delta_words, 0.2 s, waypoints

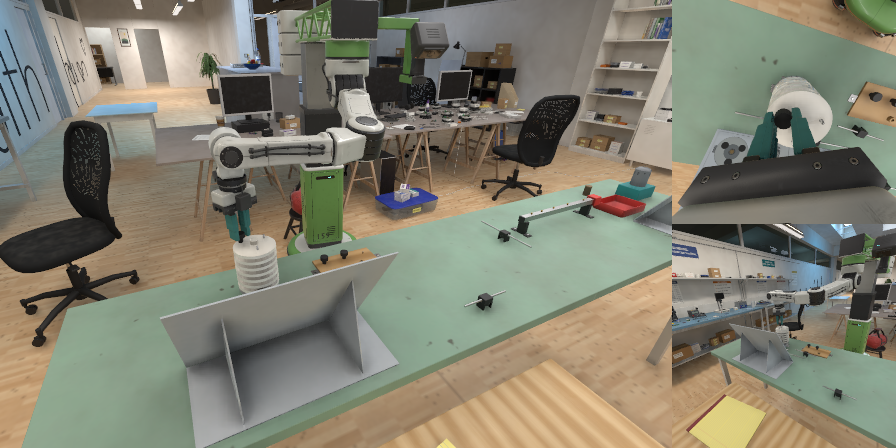R -246 420 775, 1 100 0, 64 0 77, 23. Base. Camera 616, 0 45 89, 100 0 0

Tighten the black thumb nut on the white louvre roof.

R away 1 cw 28 close 23 B500500500
